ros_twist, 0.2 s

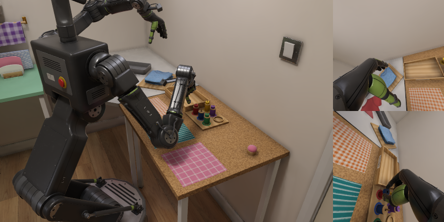R 434 -288 107, 18 -18 -97, 74 67 1, 7, tips 15 31 125, 15 61 126, 7 44 68, -10 42 60, -21 40 54. L 480 -63 366, 0 0 -100, -100 0 0, 96, tips 15 12 123, 21 -106 124, 4 -106 125, -13 -107 122, -28 -104 102. Base. Camera -513 -910 731, 66 53 -52, 62 -78 -1

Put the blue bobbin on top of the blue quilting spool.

right_twist: {linear: {x: 0.011, y: -0.048, z: 0.006}, angular: {x: 0.00, y: -0.04, z: -0.65}}
right_gripper: {position: 0.000}
right_thumb: {thumb_x: 0.000, thumb_y: 0.000, thumb_z: 0.000}
right_index: {index_x: 0.000, index_y: 0.000, index_z: 0.000}
right_middle: {middle_x: 0.000, middle_y: 0.000, middle_z: 0.000}
right_ring: {ring_x: 0.000, ring_y: 0.000, ring_z: 0.000}
right_little: {little_x: 0.000, little_y: 0.000, little_z: 0.000}
left_twist: {linear: {x: 0.000, y: 0.000, z: 0.000}, angular: {x: 0.00, y: 0.00, z: 0.00}}
left_gripper: {position: 0.096}
left_thumb: {thumb_x: 0.000, thumb_y: 0.000, thumb_z: 0.000}
left_index: {index_x: 0.000, index_y: 0.000, index_z: 0.000}
left_middle: {middle_x: 0.000, middle_y: 0.000, middle_z: 0.000}
left_ring: {ring_x: 0.000, ring_y: 0.000, ring_z: 0.000}
left_little: {little_x: 0.000, little_y: 0.000, little_z: 0.000}
cmd_vel: {linear: {x: 0.000, y: 0.000}, angular: {z: 0.00}}
